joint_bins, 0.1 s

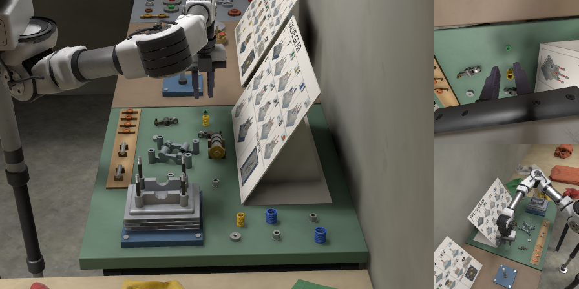R joints 33 108 -89 119 -74 82 -15, 612 191 73, 0 -1 -100, 99 16 0, 25. Torso joints 584. Base. Camera 626 -1435 890, 1 86 -51, 100 -2 -1

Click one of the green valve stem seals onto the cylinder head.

123 127 123 126 125 125 138 57 128 128 128 128
